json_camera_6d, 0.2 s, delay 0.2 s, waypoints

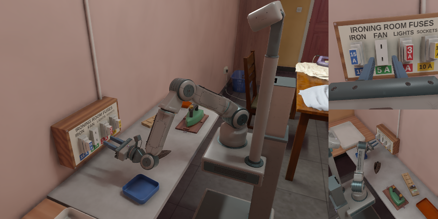R -260 148 1155, -88 -36 32, 45 -40 80, 38. Base. Camera 816, -2 -90 -43
{"arm": {"position": [-0.260, 0.148, 1.155], "rotation": [0.164, -0.842, -0.514, 0.452, -0.399, 0.798], "gripper": 0.038}, "base": [0.000, 0.000, 0.000]}

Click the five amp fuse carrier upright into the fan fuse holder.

{"arm": {"position": [-0.209, 0.109, 1.260], "rotation": [-0.048, -0.906, -0.420, 0.492, -0.387, 0.780], "gripper": 0.038}, "base": [0.000, 0.000, -0.001]}
